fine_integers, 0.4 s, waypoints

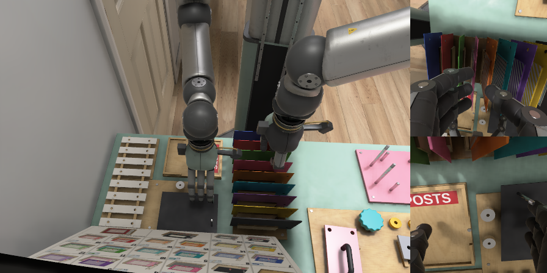R 423 -120 57, 1 0 -100, 98 20 1, 124, tips 0 -72 145, 23 70 147, 0 70 147, -23 70 147. L 388 48 177, -11 -2 -99, 97 21 -12, 15, tips 0 17 145, 23 -15 147, 0 -15 147, -23 -15 146. Base. Camera 793 0 783, -55 -17 -82, -26 96 -2
42305,-12000,5737,19787,24343,106,12449,0,-7205,14535,2303,7043,14686,0,7013,14697,-2303,7012,14697,38846,4792,17704,-19212,-23877,1377,1504,0,1743,14513,2303,-1531,14657,0,-1531,14656,-2303,-1524,14639,0,0,0

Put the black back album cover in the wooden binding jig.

42929,-11908,5560,19727,24397,108,12495,0,-7236,14523,2303,7051,14684,0,7050,14685,-2303,7049,14685,38866,4808,17703,-19209,-23877,1380,1521,0,1714,14536,2303,-1568,14669,0,-1568,14668,-2303,-1599,14687,-7,-7,0
